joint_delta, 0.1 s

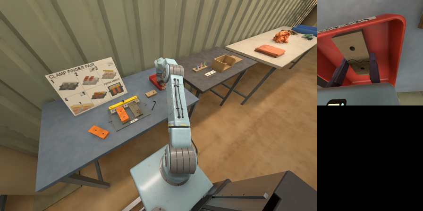R joints 33 63 16 54 -37 78 -42, 669 -310 20, -1 0 -100, -1 100 0, 49. Torso joints 501. Base. Camera 5 142 636, 55 -36 -76, -55 -84 0

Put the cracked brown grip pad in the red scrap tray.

R499502500496499503498512
